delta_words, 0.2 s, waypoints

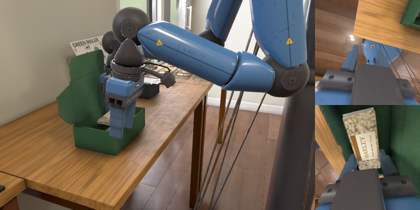R -134 349 859, 0 100 0, -94 0 35, 57. L -81 271 561, -14 99 4, 30 0 95, 45. Base. Camera 439, 0 36 93, 100 0 0

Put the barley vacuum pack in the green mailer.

R down 28 tipaway 0 close 13 L right 0 B500500500
